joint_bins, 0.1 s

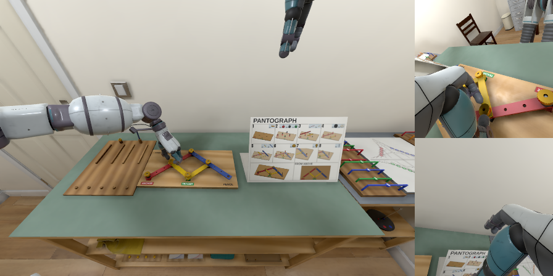R joints 137 29 -73 101 77 -105 74, 689 -13 528, 0 0 -100, 99 -11 0, 119, tips 21 -14 152, 30 130 154, 6 130 155. L joints 112 71 -103 102 124 -68 -83, 580 355 47, -3 1 -100, 23 97 0, 15, tips 24 -33 133, 26 -83 135, 9 -54 92. Torso joints 454. Base. Camera 210 30 572, 72 27 -63, 35 -94 0

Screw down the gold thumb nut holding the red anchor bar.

128 128 128 128 128 128 128 255 128 128 128 128 128 128 128 128 128 127 136 128 137 115 148 162 31 128 128 128 128 128 128 128 128 128 128 128 128 128
